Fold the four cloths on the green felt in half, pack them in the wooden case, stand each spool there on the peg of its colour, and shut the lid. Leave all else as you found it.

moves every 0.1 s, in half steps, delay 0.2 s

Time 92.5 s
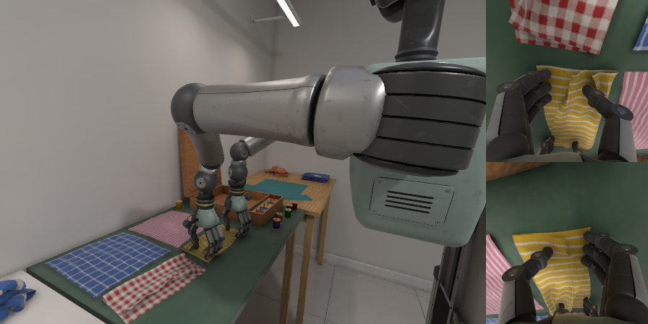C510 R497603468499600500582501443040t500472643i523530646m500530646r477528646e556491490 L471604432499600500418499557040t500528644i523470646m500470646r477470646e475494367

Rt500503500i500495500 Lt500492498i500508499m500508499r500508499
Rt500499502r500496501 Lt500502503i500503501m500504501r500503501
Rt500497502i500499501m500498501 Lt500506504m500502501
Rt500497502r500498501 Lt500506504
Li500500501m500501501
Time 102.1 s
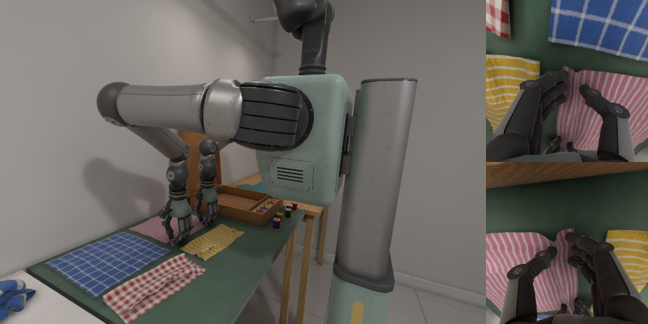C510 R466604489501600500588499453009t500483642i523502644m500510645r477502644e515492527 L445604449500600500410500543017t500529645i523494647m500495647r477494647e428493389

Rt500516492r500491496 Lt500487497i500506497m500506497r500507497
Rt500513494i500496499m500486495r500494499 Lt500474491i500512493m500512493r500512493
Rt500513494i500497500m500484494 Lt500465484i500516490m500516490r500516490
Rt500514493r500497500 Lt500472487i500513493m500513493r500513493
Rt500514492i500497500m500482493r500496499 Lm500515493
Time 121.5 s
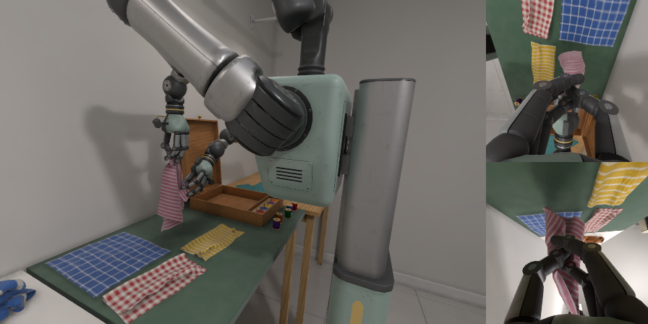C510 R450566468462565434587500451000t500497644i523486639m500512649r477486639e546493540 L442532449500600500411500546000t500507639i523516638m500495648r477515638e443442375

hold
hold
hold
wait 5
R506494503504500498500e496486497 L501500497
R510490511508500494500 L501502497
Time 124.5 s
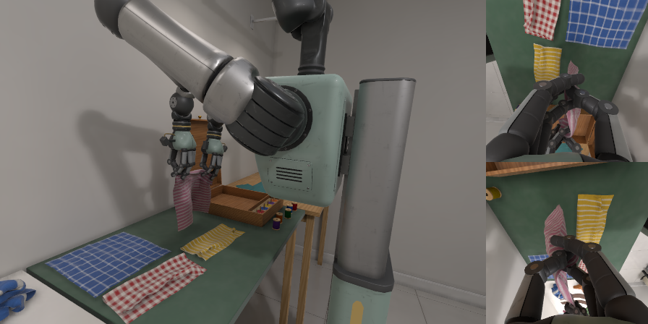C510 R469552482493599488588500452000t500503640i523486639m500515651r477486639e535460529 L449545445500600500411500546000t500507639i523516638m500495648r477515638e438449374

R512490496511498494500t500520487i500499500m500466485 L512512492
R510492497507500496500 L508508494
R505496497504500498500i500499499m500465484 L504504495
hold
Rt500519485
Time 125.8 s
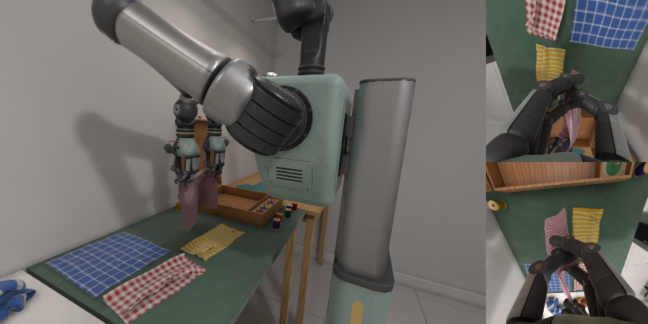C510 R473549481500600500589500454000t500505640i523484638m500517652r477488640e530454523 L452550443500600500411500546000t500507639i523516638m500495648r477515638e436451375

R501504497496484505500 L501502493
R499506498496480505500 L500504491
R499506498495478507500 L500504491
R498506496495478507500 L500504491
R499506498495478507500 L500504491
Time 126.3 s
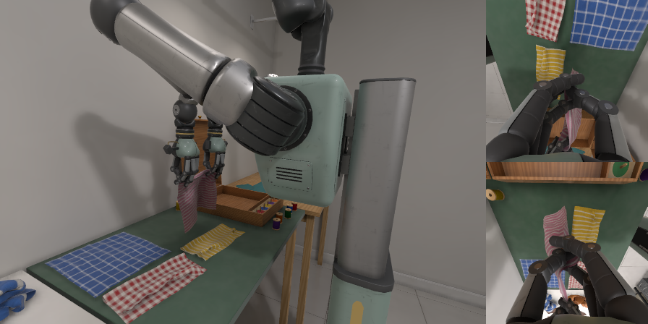C510 R472550481498600497593501464000t500506640i523484638m500517652r477488640e531456525 L452551442500600500411500546000t500507639i523516638m500495648r477515638e436452374

R499506498494478505500e511506508 L498504492
R498506496494478505500 L498504492
R498504496495476507500 L498504492
R499506498495476507500 L500504491e501498497
R499506498494478505500 L500504491
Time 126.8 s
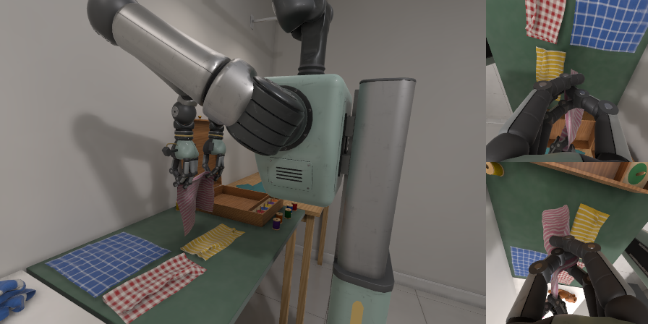C510 R471553481494599490599505485000t500505640i523484638m500517652r477487640e535458527 L452552441500600500411500546000t500507639i523516638m500495648r477515638e435452373

R499506498494482505500 L500502491
R499504498496484505500 L500502491
R499502498497488504500
R501500497499492503500 L499500494
R502500499499496503500
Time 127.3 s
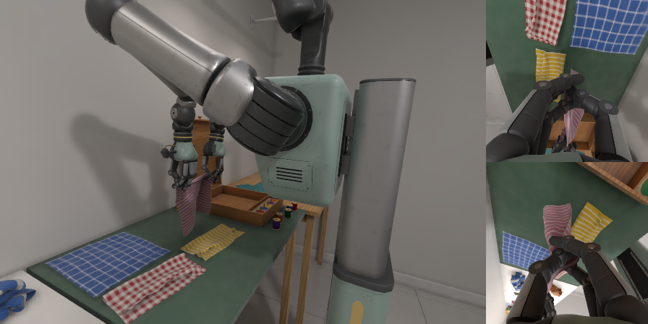C510 R470555480491598484599510504000t500506640i523484638m500517652r477488640e537461530 L451553439500600500411500546000t500507639i523516638m500495648r477515638e435452372

hold
L503500496
hold
hold
hold
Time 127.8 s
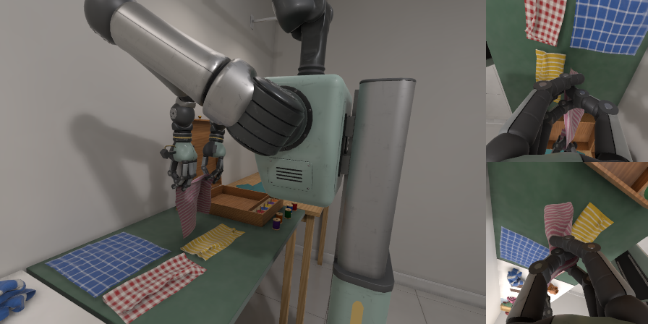C510 R470555480490598483599511508000t500505640i523484638m500517652r477487640e538462530 L451553439500600500411500546000t500507639i523516638m500495648r477515638e435452372

hold
hold
hold
hold
hold
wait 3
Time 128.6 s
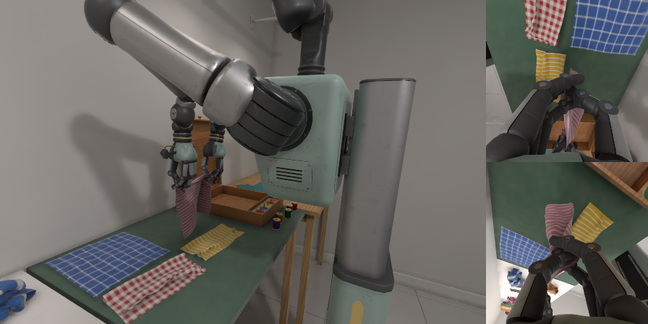C510 R470555480490598483599511508000t500505640i523484638m500517652r477487640e538462530 L451553439500600500411500546000t500507639i523516638m500495648r477515638e435452372

hold
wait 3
R498506501 L496506500
R495514503 L490514503
R489522506 L485520506
R486528507 L479524507
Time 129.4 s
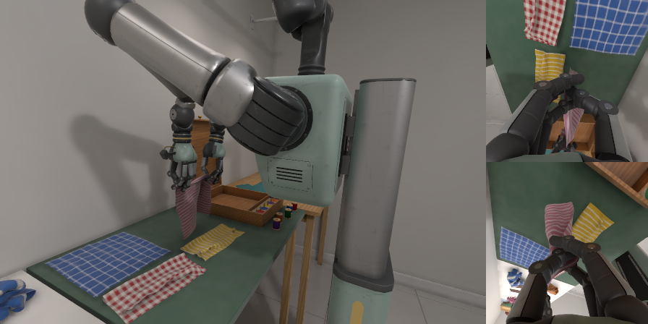C510 R470556480490598483599511508000t500506640i523484638m500517652r477488640e537462530 L450554440500600500411500546000t500507639i523516638m500495648r477515638e434453372

R484530508 L475526508
R482526509 L476524510
R480522510503508496500 L474522511
R479522511504514495500e466504486 L472520512
R475522513504516495500 L472520512
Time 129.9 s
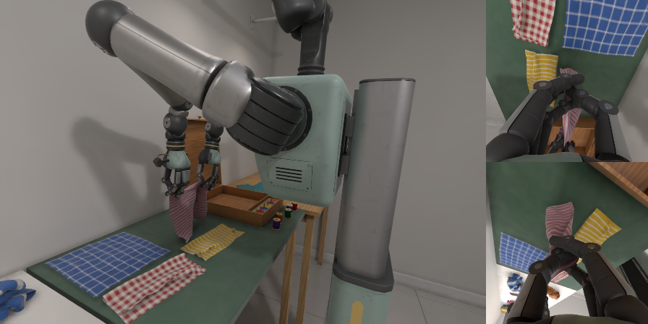C510 R464564483491598483599510506000t500505640i523484638m500517652r477487640e531466530 L443562443500600500411500546000t500507639i523516638m500495648r477515638e433458376

R473520514504518495500 L473518514500500500500
R472518515506518495500 L472518515
R472518515506518495500 L472518515
R473520514504518495500 L471518513
R475520513504514495500 L472518512
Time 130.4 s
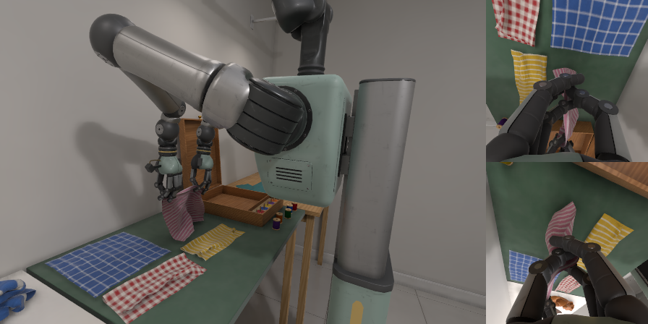C510 R457569487494599489600506492000t500506640i523484638m500517652r477487640e524468527 L436567447501600500411501546000t500507639i523516638m500495648r477515638e432461379

R478522514503508496500 L475520513
R480524513 L475522513
R480524513 L477524512e502516521
R480524513 L477526512
R479524511 L476526510
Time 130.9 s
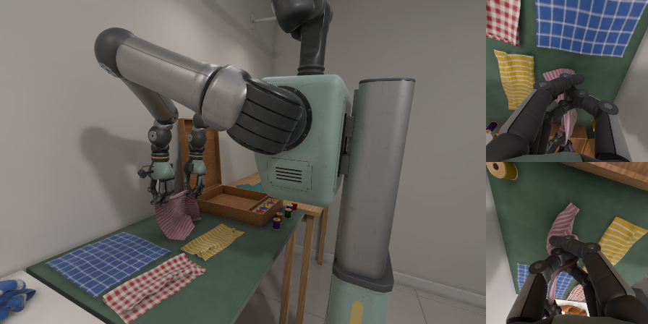C510 R451576490496600491599502484000t500505640i523484638m500517652r477487640e516471523 L429572451501600500411501546000t500507639i523516638m500495648r477515638e432466383

R480526510 L478526509
R484522508 L481524507
R488518506501500502500 L486520507
R492514506 L489516506
R496510505 L493510504
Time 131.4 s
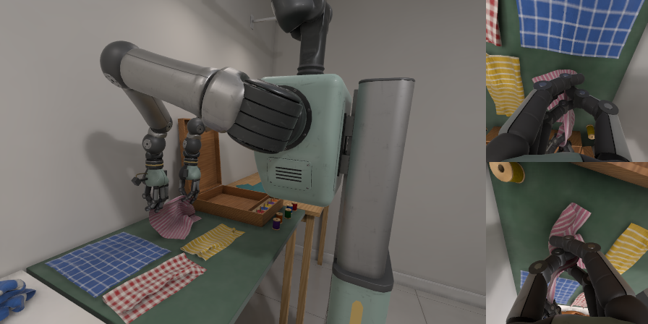C510 R445583493496599491599503484000t500506640i523484638m500517652r477487640e512476521 L423580454501600500411501546000t500507639i523516638m500495648r477515638e432471388

R498504501 L497504499
hold
hold
hold
hold
hold
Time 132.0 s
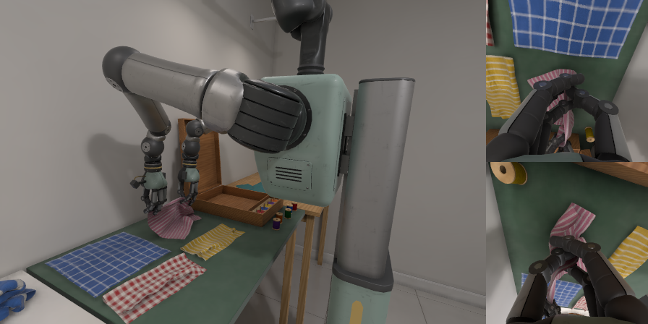C510 R444585494495599491599503484000t500505640i523484638m500517652r477487640e510478521 L421582455500600500411500546000t500507639i523516638m500495648r477515638e432473390

R495500503502506499500 L493500504
R487502505504512498500 L484504508
R481506507504518495500 L477508512
R478510509506524495500 L473510514
R476512510507526496500 L474512516
R480512508507524496500 L478514514
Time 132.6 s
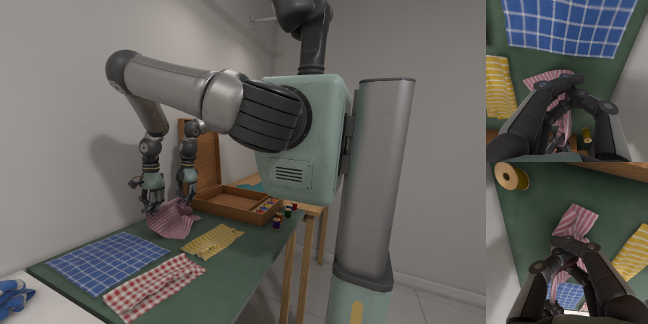C510 R441586495497600493597502476000t500506640i523484638m500517652r477487640e507479519 L418583457500600500411500546000t500507639i523516638m500495648r477515638e433475392

R482510509507520496500 L480516510e503536519
R484512508505516497500e473512474 L480516510
R486514507 L482520509
R486516507 L483522511e507540521
R488518508500502500500 L487526509e506548520
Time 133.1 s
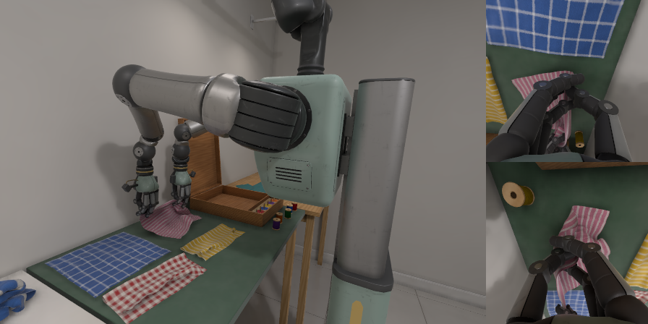C510 R435589498500600500590500457000t500505640i523484638m500517652r477487640e500482513 L411587461500600500411501546000t500507639i523516638m500495648r477515638e434482397

R488518506 L488530508e509542522
R491516505 L490528507e515534524
R493512504 L494524505e516528521
R496510502 L497518504e511524517
R498506501e493518495 L498512501e508524512
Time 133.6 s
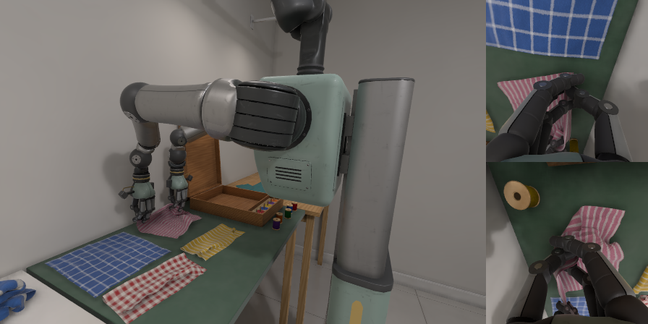C510 R431595500500600500589500455000t500506640i523484638m500517652r477487640e497486510 L407595464500600500411501546000t500507639i523516638m500495648r477515638e436491402

R502504499 L501506497
hold
hold
hold
hold
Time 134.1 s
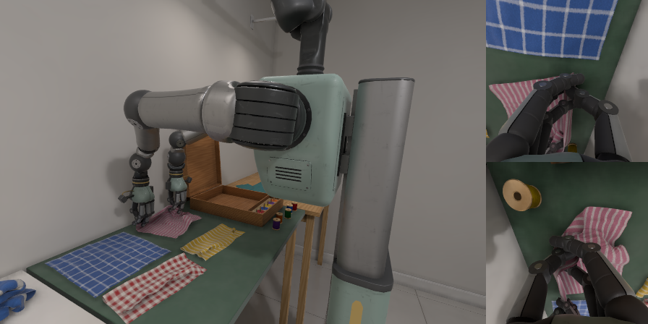C510 R430597501500600500589500455000t500505640i523484638m500517652r477487640e496489509 L406598465500600500412500547000t500507639i523516638m500495648r477515638e437494403

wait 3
Rt500515488i500504502m500468485r500501500 Lt500487493i500496502m500519490r500496502
R504496498t500498498i500520507m500487493r500518505 Lt500501500i500480507m500502496r500481506
Rt500470506i500533508m500509496r500537507 Lt500519505i500461509m500482498r500461508
Rt500465506i500535506m500514496r500540506 Lt500526506i500459506m500476498r500459506
Rt500463504i500525503m500517496 Lt500526505m500476499
Rt500479500i500519501m500510498 Lt500515502m500487500
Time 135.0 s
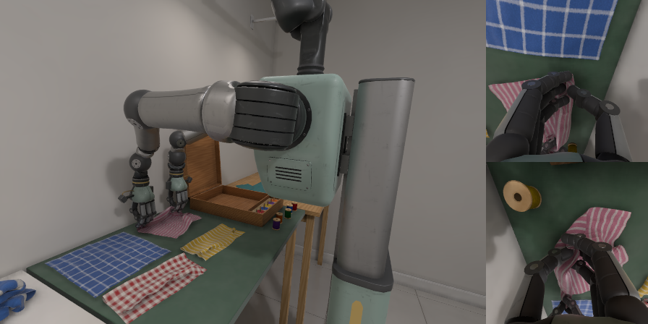C510 R430596501500600500589500455007t500494642i523507645m500518649r477510645e497489509 L406598465500600500412500547009t500514641i523491646m500487647r477491645e437494403

Rt500490499m500503499 Lt500506501i500494500r500494500
Rt500498499
hold
hold
hold
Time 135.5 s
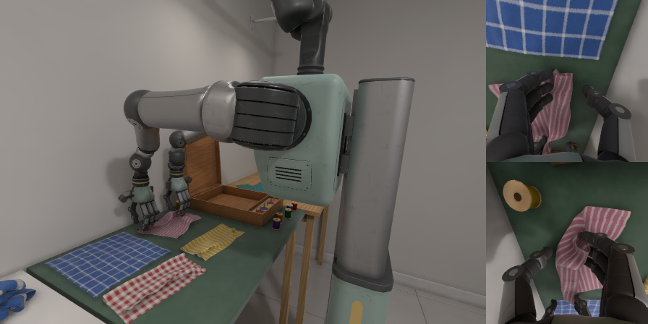C510 R430596501500600500589500455046t500467645i523530646m500531646r477530647e497489509 L406598465500600500412500547046t500533645i523470646m500469647r477470647e437494403

hold
Rt500499500
R504496498 L503496496
hold
L503496496
hold
R503498496 L503498496
L504498495
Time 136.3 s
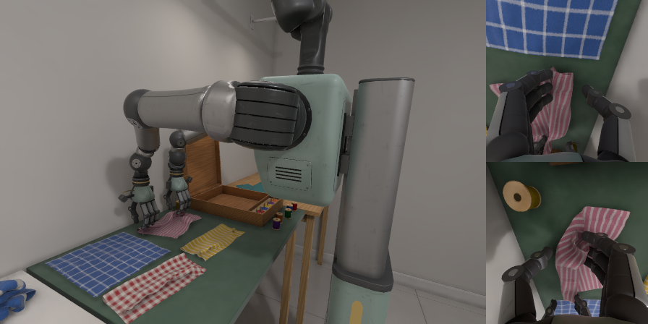C510 R431596501500600500589500455046t500467644i523531646m500531646r477531647e497488510 L406598465500600500412500547046t500532645i523469646m500469647r477469647e436494403

R504496498
L503496496
hold
hold
R503496496 L503498496
hold
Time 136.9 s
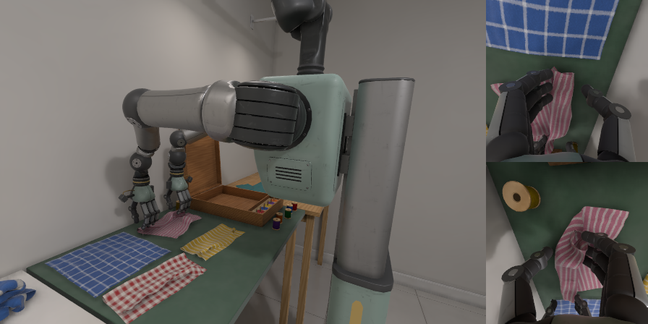C510 R431596501500600500589500455046t500467644i523531646m500531646r477531647e497488510 L407597465500600500412500547046t500532645i523469646m500469647r477469647e436493402

L503496496
hold
hold
hold
R511494494 L509492495t500498500i500501500m500501500r500501500
R518490491t500505500i500498500m500498500r500497499 L517484493t500494499i500503500m500503500r500503500
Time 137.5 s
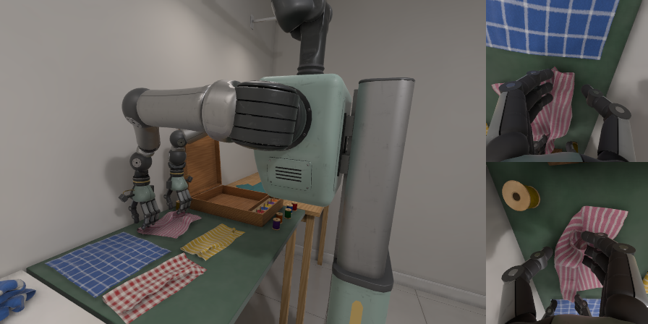C510 R431596501500600500589500455046t500467644i523531646m500531646r477531647e497488510 L407597465500600500412500547046t500532645i523469646m500469647r477469647e436493402

R523486488t500500501i500499500m500499500r500498499 L523478493t500498500i500501500m500501500r500501500
R527486486t500503500i500498500m500499500r500498500 L529478492i500501500m500501500r500501500
R528486488500502500500t500509498i500494499m500495499r500494499 L531480491500496500500t500501500
R523486493500506500500t500501500i500499500m500499500r500500501 L534486491500494500500
R521488493500508500500 L537490492500492500500
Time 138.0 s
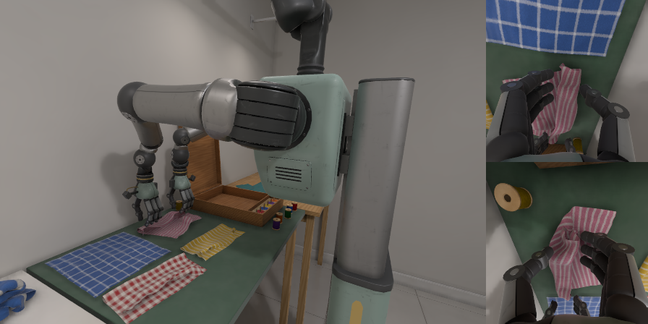C510 R435593498500600500589500455043t500469645i523530646m500530646r477529646e500486513 L411593464500600500411500547041t500530645i523471646m500471647r477471647e434489399

R521488493500510500500t500496501 L537492494499490498500
R521488496500510500500 L538492496499490498500
R520488499499510498500 L539492498500490500500
R520490499499510498500 L538492496500490500500
R518492500500510500500 L540494495500490500500
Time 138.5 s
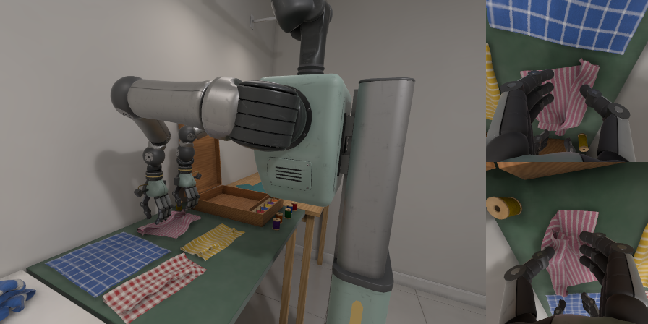C510 R441590497500600500586500449041t500470645i523528646m500528646r477528647e505484517 L421591463501600500408501539042t500530645i523471646m500471647r477471647e432487396

R517494498500510500500 L537496497500492500500
R517496498500508500500 L537500497500492500500
R517504498500508500500 L536506495500492500500
R518512500500506500500 L535512493
R517516498500504500500 L527514495500496500500
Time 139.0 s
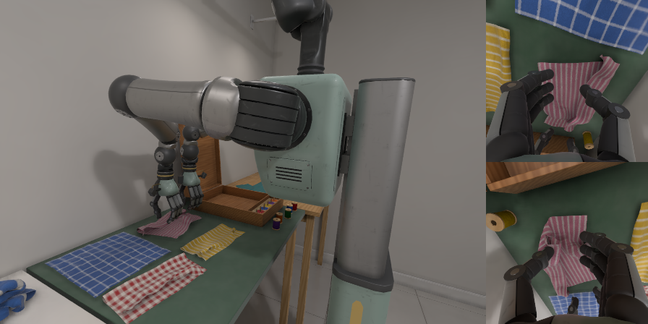C510 R446589498500600500581500441041t500470645i523528646m500528646r477528647e508483520 L431590462500600500405500531042t500530645i523471646m500471647r477471647e432487395

R512516498500504500500 L524516494
R508514498500504500500 L518514495500498500500
R508510498 L512510496
R505504497 L507504496
hold
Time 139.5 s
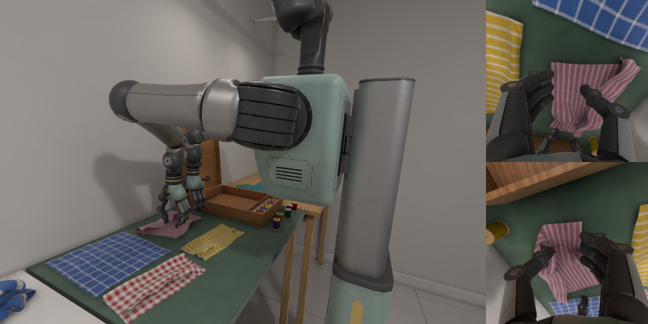C510 R449593498500600500578500437041t500470645i523528646m500528646r477528647e510486522 L438594461500600500404500527042t500530645i523471646m500471647r477471647e432490395

hold
hold
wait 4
R502502499t500501500i500499500m500500501 L500502500
R502508499 L500508500
R500514500m500499500 L502512499
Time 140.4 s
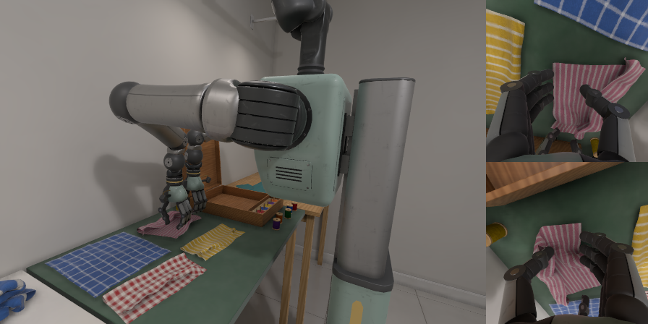C510 R449594498500600500578500437041t500470645i523528646m500528646r477528647e510486522 L439595461500600499404500527042t500530645i523471646m500471647r477471647e432491395

R500516500 L501516497
R502518499 L499518498
R502518499 L500518500
R501518497 L500518500
R501518497 L501518497
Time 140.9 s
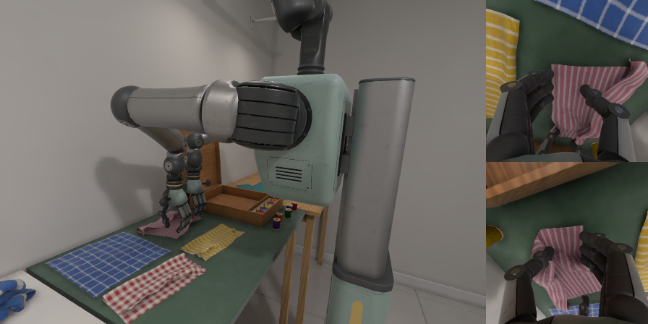C510 R449598498500600500578500437040t500470645i523528646m500528646r477528647e509489522 L438599462500600499404500527042t500530645i523471646m500471647r477471647e432493396

R502516499 L501514497e504506507
R500512500 L500510500
R500508500 L500508500
R502504499 L501506497
R502504499r500499499 Lt500501500
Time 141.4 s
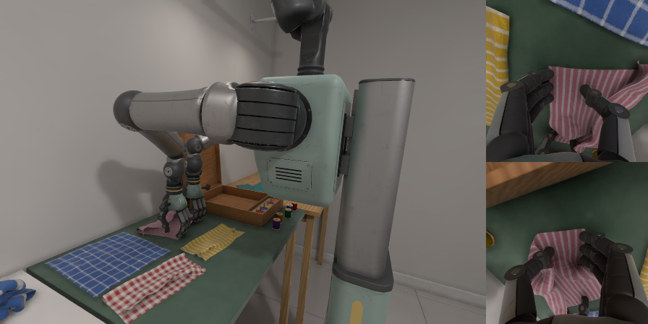C510 R449603498500600499578500437040t500470645i523528646m500528646r477528647e508492522 L438604462500600500404500527042t500530645i523471646m500471647r477471647e433496398

Rr500499500 L501504497499502498500
Ri500501500r500499500
hold
Rt500501500i500499500m500499500r500498500 Lt500500501i500501500m500502500r500502500
Rt500505500i500496500m500495500r500495500 Lt500496501i500505500m500505500r500505500
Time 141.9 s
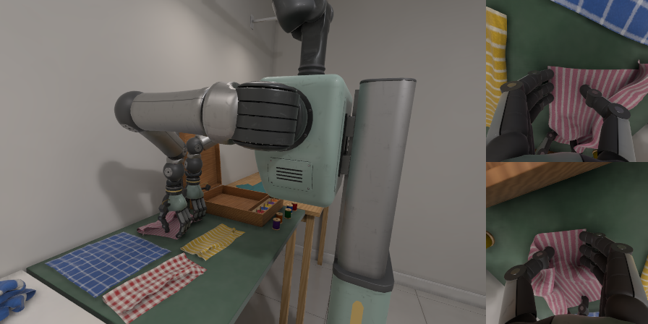C510 R449603498500600499578500437040t500471645i523528646m500528646r477528647e508492522 L438604462500600500404500528041t500530644i523471646m500471647r477471647e433496398

hold
Ri500496500r500495500 Lt500495500i500505500m500505500r500505500
Rt500505500i500496500m500496500r500495500 Lt500495500i500505500m500505500r500505500
Rt500505500i500496500m500496500r500495500 Lt500495500i500505500m500505500r500505500
Rt500505500i500496500m500496500r500495500 Lt500499500i500505500m500505500r500505500
R504504498501500497500t500505500i500496500m500496500r500495500 Li500505500m500505500r500505500
